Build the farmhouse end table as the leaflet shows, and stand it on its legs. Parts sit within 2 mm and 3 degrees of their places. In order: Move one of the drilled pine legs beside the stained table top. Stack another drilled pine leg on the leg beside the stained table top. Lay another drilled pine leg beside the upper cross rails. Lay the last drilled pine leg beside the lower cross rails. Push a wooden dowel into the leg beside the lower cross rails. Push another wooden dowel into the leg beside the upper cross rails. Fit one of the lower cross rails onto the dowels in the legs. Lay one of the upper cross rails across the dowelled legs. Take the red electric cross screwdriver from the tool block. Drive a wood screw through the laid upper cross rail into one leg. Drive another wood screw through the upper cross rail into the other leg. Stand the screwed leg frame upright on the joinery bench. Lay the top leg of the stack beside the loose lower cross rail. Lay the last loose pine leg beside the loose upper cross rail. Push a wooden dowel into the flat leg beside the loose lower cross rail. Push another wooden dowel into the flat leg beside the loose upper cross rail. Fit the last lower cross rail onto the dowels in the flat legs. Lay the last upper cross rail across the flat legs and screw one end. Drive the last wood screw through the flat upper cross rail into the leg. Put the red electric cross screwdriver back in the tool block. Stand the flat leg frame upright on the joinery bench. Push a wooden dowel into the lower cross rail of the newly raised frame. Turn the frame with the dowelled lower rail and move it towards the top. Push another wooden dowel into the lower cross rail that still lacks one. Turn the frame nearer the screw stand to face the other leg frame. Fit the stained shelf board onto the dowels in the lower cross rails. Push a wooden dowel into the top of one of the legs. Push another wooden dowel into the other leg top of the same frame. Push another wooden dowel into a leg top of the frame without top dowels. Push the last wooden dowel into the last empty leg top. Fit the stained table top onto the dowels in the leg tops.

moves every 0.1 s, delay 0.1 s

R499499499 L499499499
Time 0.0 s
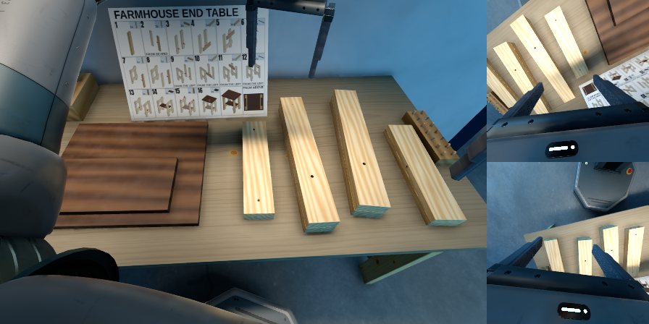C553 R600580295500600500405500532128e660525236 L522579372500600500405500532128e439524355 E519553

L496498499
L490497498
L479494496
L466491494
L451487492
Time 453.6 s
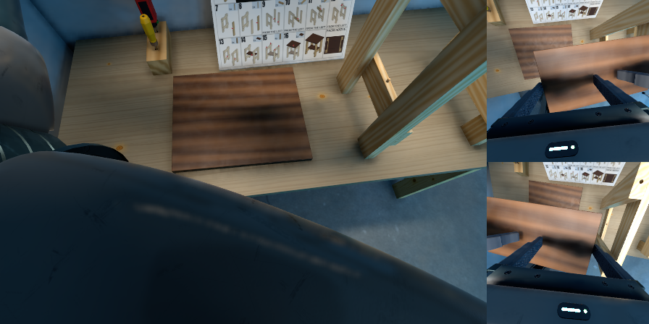C568 R561545347480598497597521512128e620486277 L511545340520598503597480512128e423514358 E522568

B505496500
B504497500
B504497500
hold
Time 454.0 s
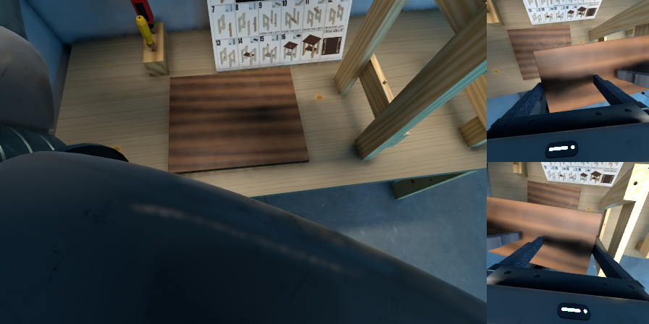C568 R561545347480598497597521512128e620486277 L511545340520598503597480512128e423514358 E522568

hold
B501500500
B502499500
B503498500
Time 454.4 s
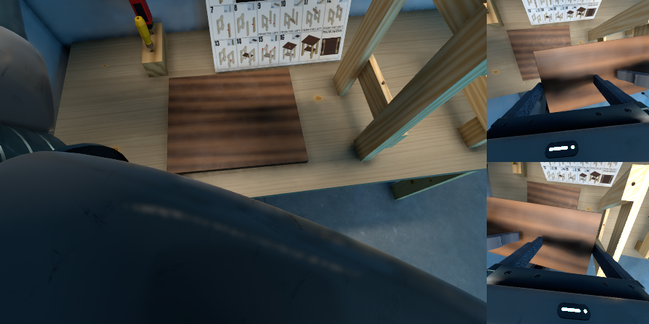C568 R561545347480598497597520512128e620486277 L511545340520598503597480512128e423514359 E522568

B504497500
B505496500
B506495500
B507494500
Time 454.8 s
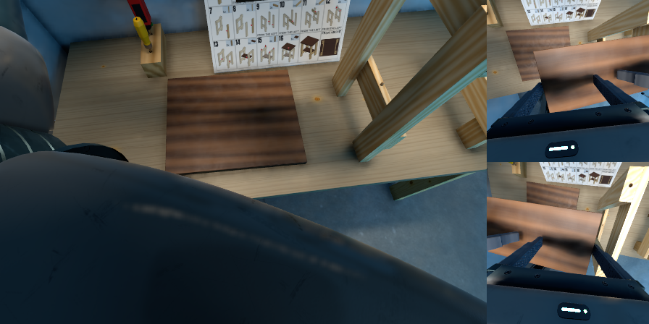C568 R561545347480598497597520512128e620486277 L511545341520598503597479512128e424514359 E522568

B508494500
B508494500
B508494500
B509494500
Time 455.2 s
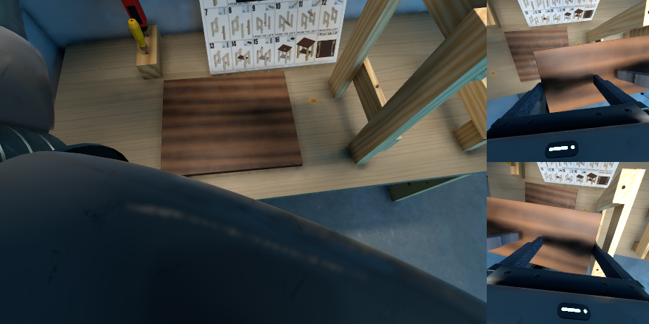C568 R561545347480598497597520512128e620486277 L511545341520598503597480512128e424514359 E522568

B509494501
B508494501
B507494500
B507494499
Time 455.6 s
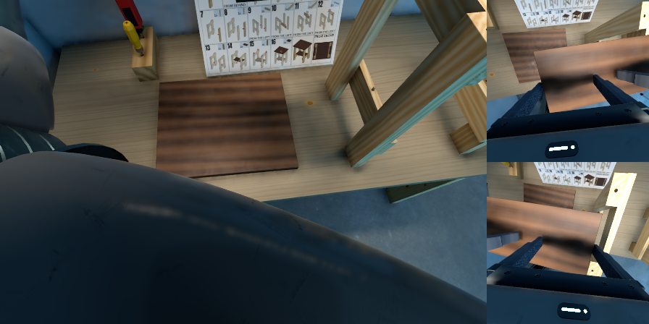C568 R561545347480598497597520512128e620486277 L511545340520598503597480512128e424514358 E522568

B507495500
B506495500
B505496500
B504497500
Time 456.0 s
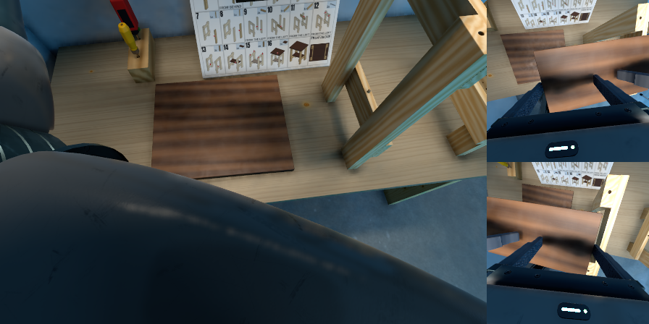C568 R561545347480598497597520512128e620486277 L511545340520598503597480512128e424514358 E522568

hold
hold
B501500500
B502498500
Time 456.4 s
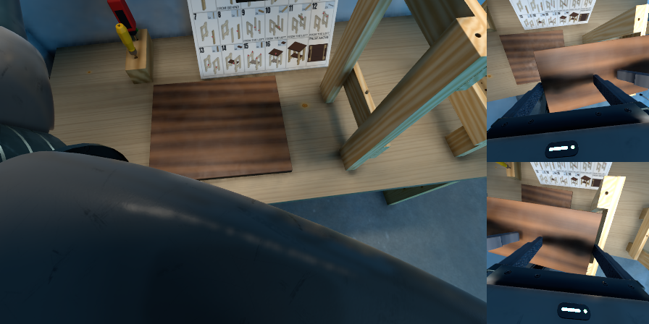C568 R561545347480598497597521512128e620486277 L511545340520598503597480512128e423514358 E522568

B504497500
B505496500
B507495500
B507494500
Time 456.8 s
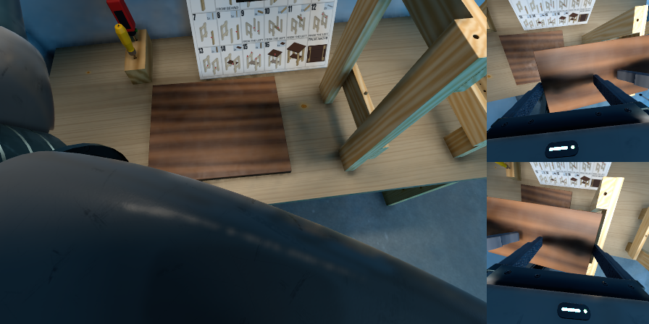C568 R561545347480598497597520512128e621487277 L511545341520598503597479512128e424514359 E522568

B508494500
B508494500
B508494500
B507495500
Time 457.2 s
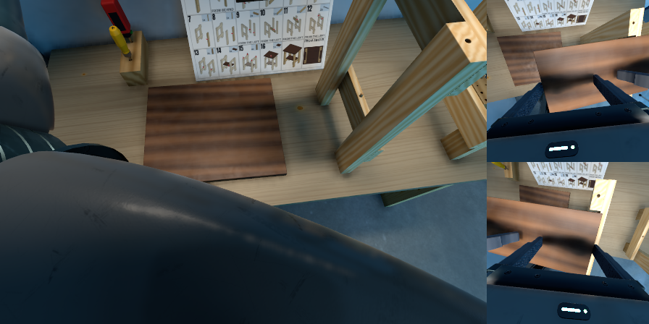C568 R561545347480598497597520512128e620486277 L511545340520598503597480512128e424514359 E522568

B506496500
B505497500
B503497501
hold
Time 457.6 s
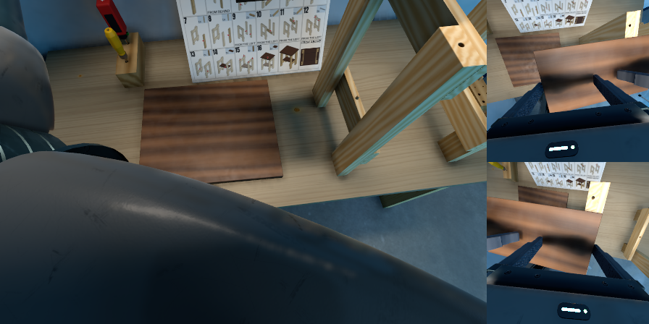C568 R561545347480598497597521512128e620486277 L511545340520598503597480512128e423514358 E522568

hold
hold
hold
hold
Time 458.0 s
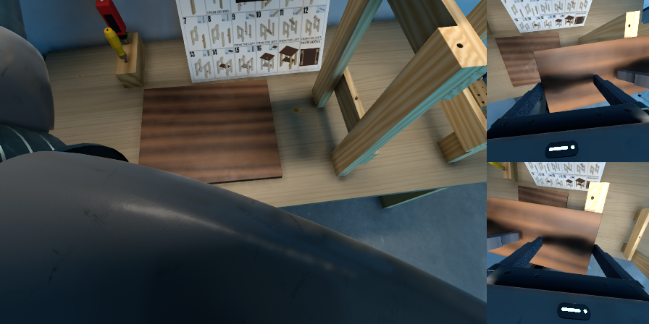C568 R561545347480598497597520512128e620486277 L511545340520598503597480512128e423514358 E522568

hold
hold
hold
E499499
E484488
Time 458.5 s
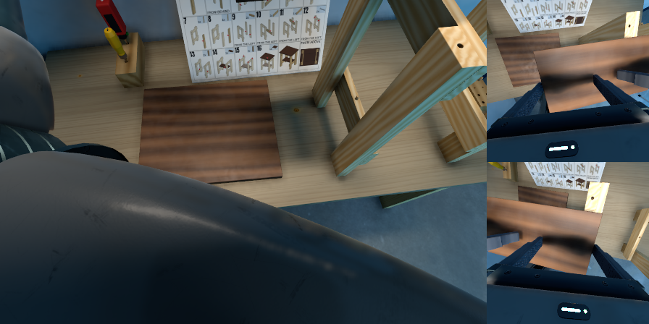C568 R561545347480598497597520512128e620486277 L511545340520598503597480513128e423514358 E522568

E456467
E421440
E393419
E380409
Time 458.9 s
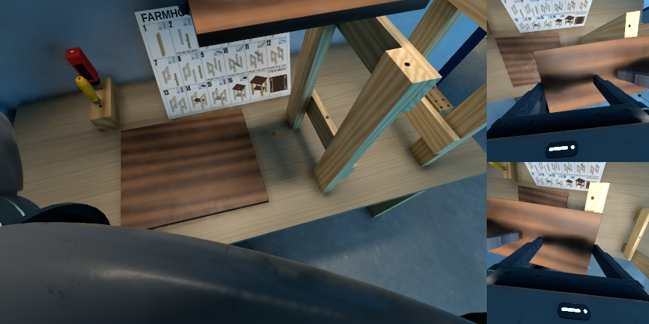C557 R530548355481598492591520536128e605490302 L483549336519598508591480537128e394518332 E508557

E386414
E411432
E446459
hold
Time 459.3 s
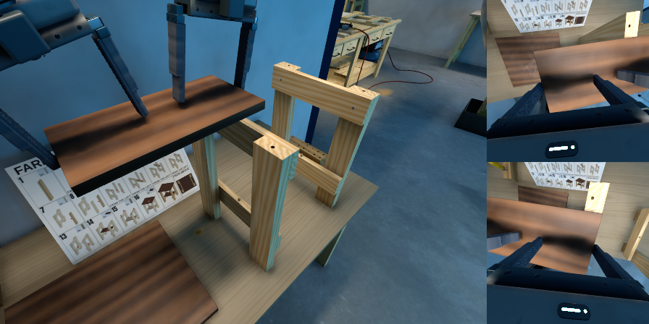C539 R477555353486598485569520569128e567497335 L442555317514598515569480570128e362525277 E484539

hold
hold
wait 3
R496497493 L512497510
R501498498 L517497515
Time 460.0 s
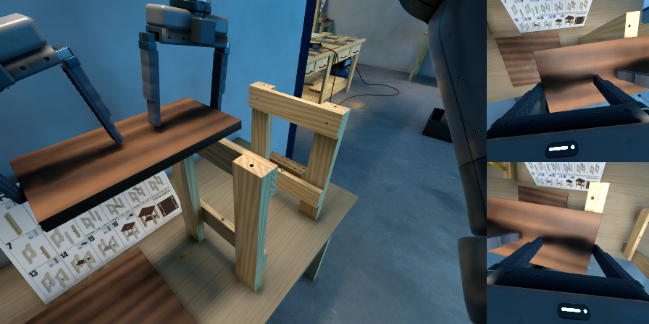C538 R473556352486598485567520572128e564497337 L439556315514598515566480572128e361525273 E482537

R511498508 L527498525
R520499518 L536498535
R530499528 L546499545
R536500534496499505500 L552499551
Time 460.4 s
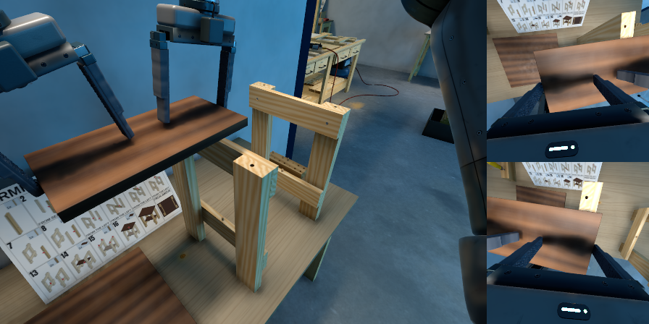C538 R479556358487598485567520572128e569500338 L445556321514598515566480572128e368524280 E482537

R539500538 L555500554
R540500539 L556500555505499497500e547497539
R540500539497499504500 L556500556
R540500539e512516507 L556499556
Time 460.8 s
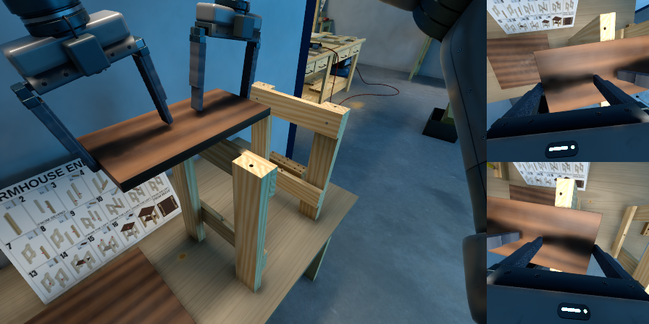C538 R492557372486598484566521572128e575505340 L458557335513598515566480572128e381522292 E482537

R540500539e508516507 L556500556
R539500540e504515507 L556500556
R539500540 L556500556
R538500540497499504500 L555500556
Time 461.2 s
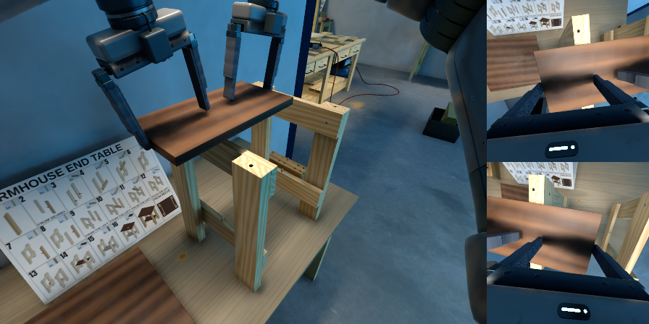C538 R507558388486598485566521572128e578509341 L473558351513598515566481572128e398521302 E482537

R538500538 L554500555
R535499536497498504500 L552500552506498496500
R529501529 L546502545
R521504521 L538504537
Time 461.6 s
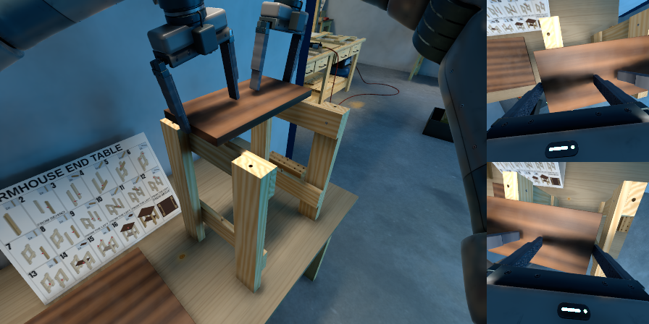C538 R521559403485598485566521572128e576513343 L487559366512598515566481573128e417521308 E482537

R510509510 L527509526e525508508
R500514500 L517514517
R493516494 L511517510
R490516490 L508517506
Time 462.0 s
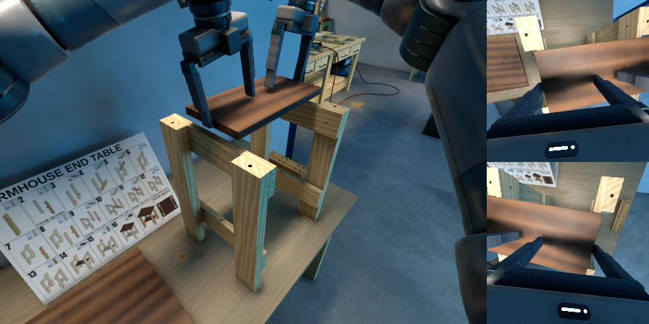C538 R528562410485598485566521572128e575516345 L494562373512598516566480573128e423523310 E482537

R489514489 L507513505
R490510489 L507509505
R490506489 L507505505
R490503489 L507503505
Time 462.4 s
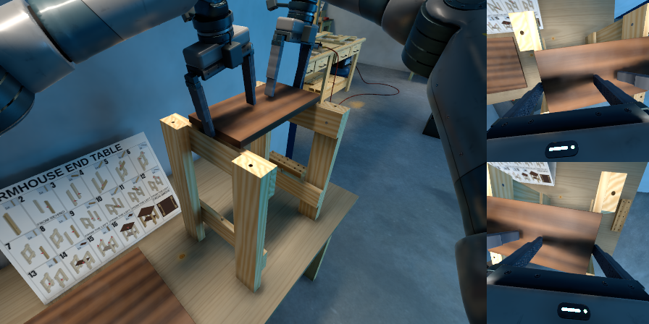C538 R528567410485598485566521572128e578518345 L494567373512598516565480573128e422526311 E482537

hold
hold
hold
hold
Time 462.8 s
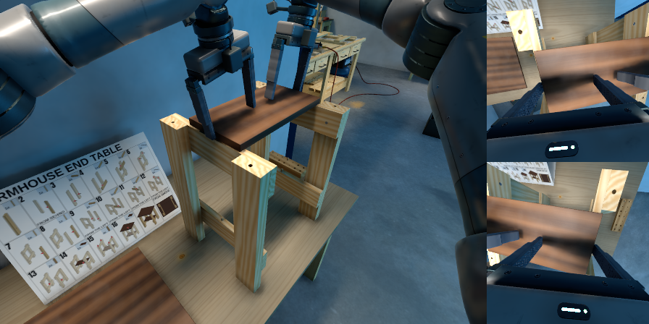C538 R528569410485598485566521572128e578519345 L494568373513598516565480573128e421526311 E482537

R492497492497499503500 L505497502503500497500
R496498495498499502500 L502498500503500498500
R501499500499499501500 L499498497502499499500
R506498504500500500500 L496497494501499500500
R508491505 L495489493500499500500
R507482504500500500500 L494480494
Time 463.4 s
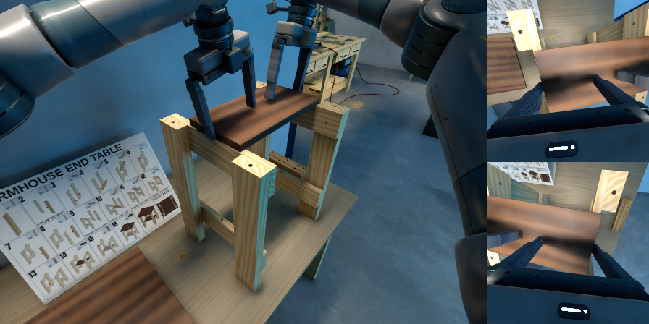C538 R529568411485598485566521573128e577519346 L494568373512598517565480573128e421526311 E482537

R504472499501497500500 L493472494
R501468494503494499460 L488469491500500500500
R501473489505488497460e497483493 L478475484499500501500e485486491
R501483484508482495460 L467483476
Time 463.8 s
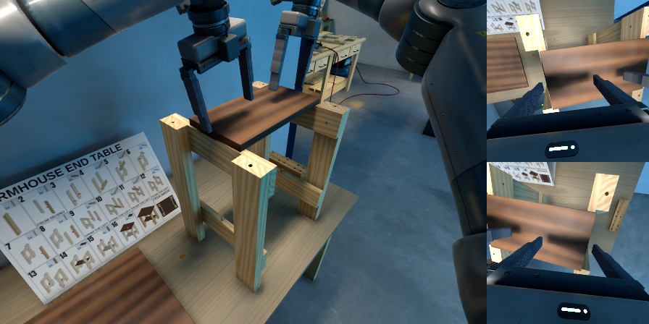C538 R530561412486598486563520575107e575515344 L491561371512598516565480573128e419522309 E482537

R501492480511474494465 L453492468498500501500
R501496477513469494500 L441496461498500502500
R501497475515466495500 L433497456497500502500e436504476
R500497474516464497500 L429497452497500502500e433493466
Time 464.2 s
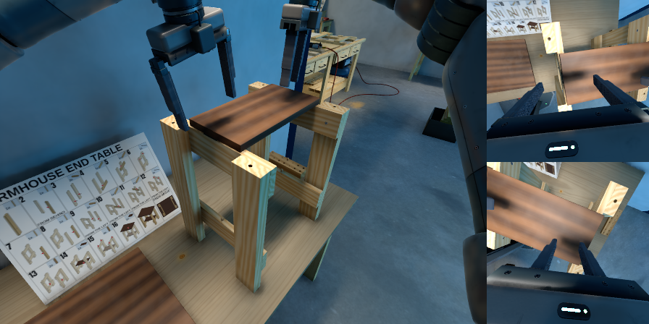C538 R531559406495600495542507591056e584511340 L477558362511598515565482574128e403521304 E482537

R499496473516464500500 L428497450496500502500e434490460
R498496473516464502500 L427496449496500502500e436493457
R496496472517463505500 L427497450496500502500e439496455
R495496472517462507500 L427497451496500502500e442493450
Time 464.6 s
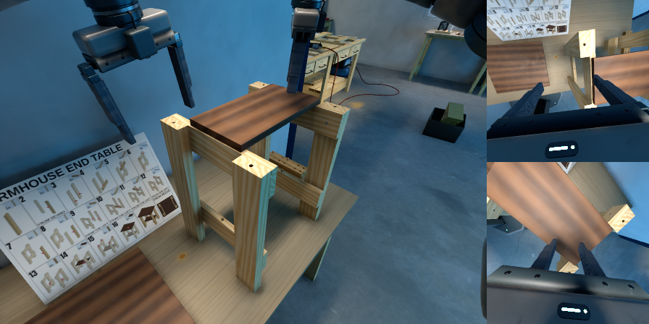C538 R531558399494599511504489599056e599511335 L456557348509599512565485574128e382519291 E482537

R494496471518461508500 L426497451496500503500e445496448
R494495470518461508500 L427497450496500503500e448498445
R494495469518461509500 L427497450e451496440
R493494468518461509500 L427497450496500502500e454500439
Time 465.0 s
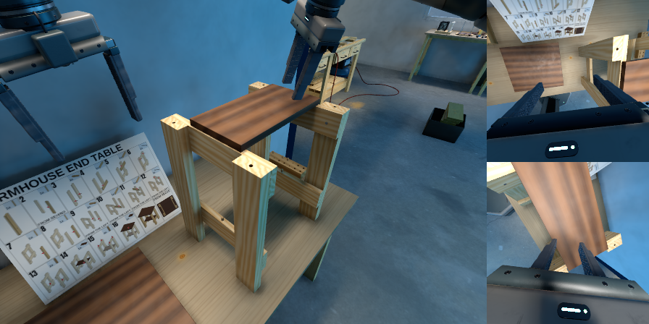C538 R529557391479595525466469589056e615517328 L433557333506599509566489575128e365517274 E482537

R493495468517461509500 L427497451496500502500e458500437
R493495467517461509500 L427497451496500503500e463501436
R493495468515462509500 L427497451497500503500e466504436
R494495467514463510500 L428497451497500503500e471502434
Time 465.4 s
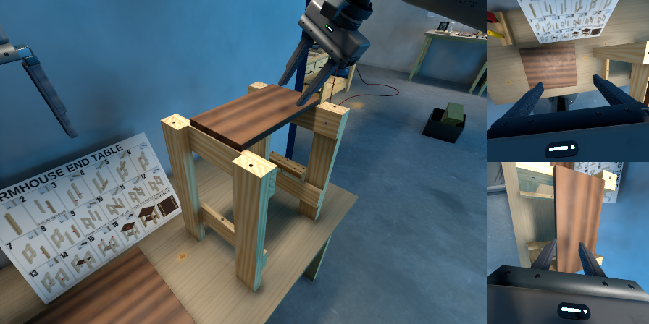C538 R527556381459586529438450560056e628526322 L410556319504600506566493575128e352517253 E482537

R494494467512463512500 L428497451497500502500e474505434
R494495466510464514500 L430497452497500502500e479504436
R495496467508465517500 L436497456497500502500e484506444
R496499469508468520500 L445498462497500502500e489504452
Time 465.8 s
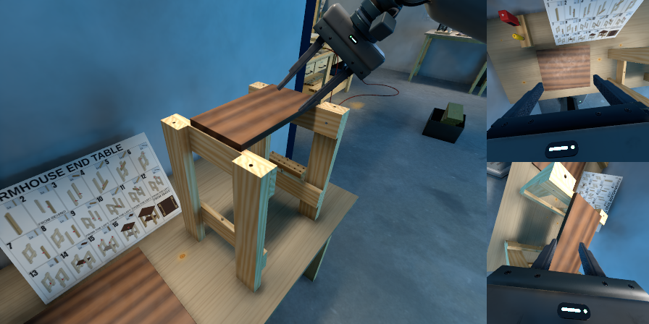C538 R526554372438576519428436526056e636535317 L388555304502600503566497575128e345519233 E482537

R500506479510479525500 L458498471e493504466
R504514492511492530500 L471498480498500502500e495504478
R509520506511507532500 L484499488e497503489
R513525516511518532500
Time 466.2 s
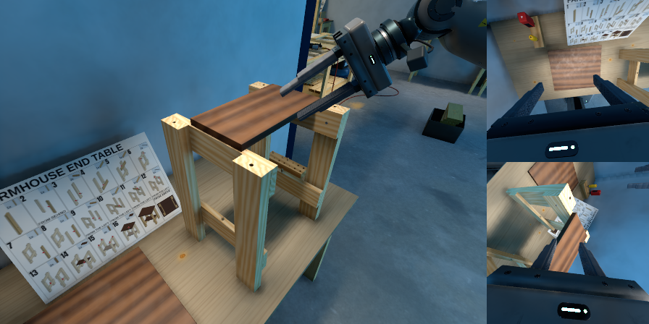C538 R525557366418556511445417504056e646548307 L375555295501600500566499575128e343520223 E482537

R515526521510525532500
R516526522509527531500
R514520518507523526500
R512514513506517519500
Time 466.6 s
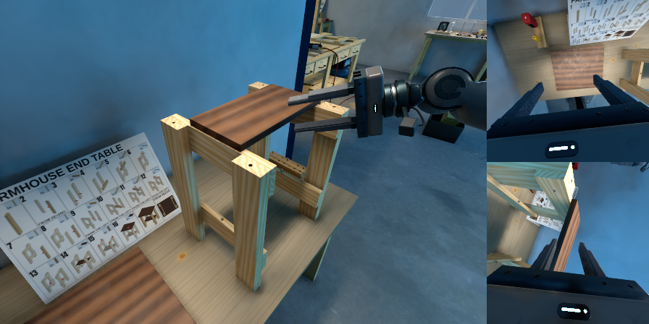C538 R529565372410523536477403504056e655557291 L374555295500600500566500575128e342520223 E482537

R509509510504513513500
R507507507503509508500
R505505505501506505500
L500499498
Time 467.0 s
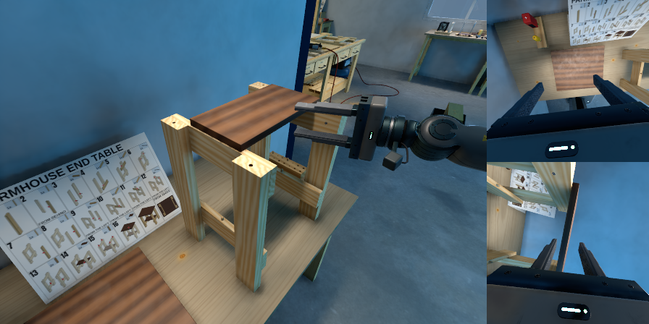C538 R532568376413509549491400502056e656558288 L374555295500600500566500575128e342520223 E482537

hold
hold
hold
hold
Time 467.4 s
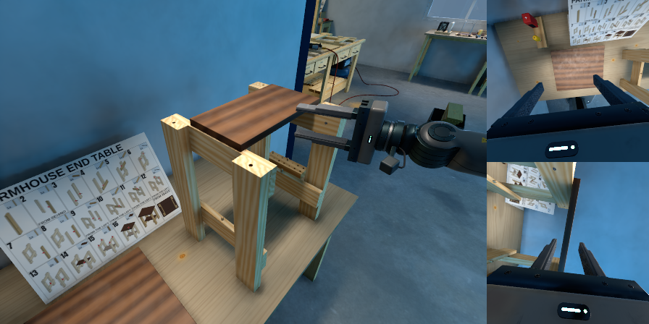C538 R532569376414508551493400502056e656559288 L374555295500600500566500575128e342520223 E482537

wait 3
R499499498 L499499498
R498499497
hold
R499499498
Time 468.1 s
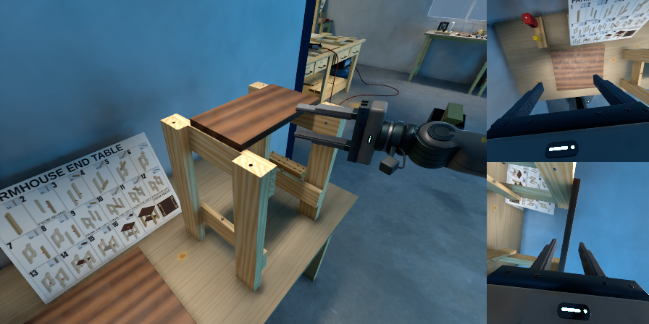C538 R532569376414507551493400502056e656559288 L374555295500600500566500575128e342520223 E482537

hold
hold
hold
R498499501
R495499503501501500500
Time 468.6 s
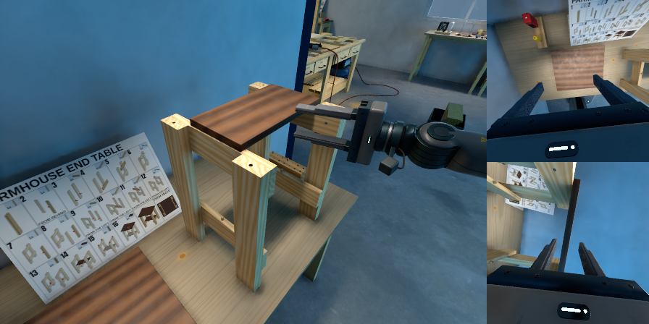C538 R532569376414507551493400502056e656559288 L374555295500600500566500575128e342520223 E482537

R492499505501501501500
R487500509e492504518 Le500499501
R482500513501501502500e488506525
R477501518501502503500e485510530
